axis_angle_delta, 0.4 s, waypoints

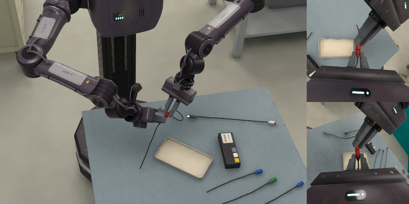R 532 5 188, -9 76 -64, 64 54 54, 13. L 506 45 189, 16 -41 -90, -76 -63 15, 13. Camera 1626 -395 1591, -63 21 -75, 29 96 3

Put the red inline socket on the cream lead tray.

right position: 0.0 0.0 -0.1; rotation: 0.31 0.88 0.37 0.2; gripper: 0.0
left position: -0.3 0.3 0.0; rotation: -0.71 -0.69 -0.15 0.1; gripper: 0.0
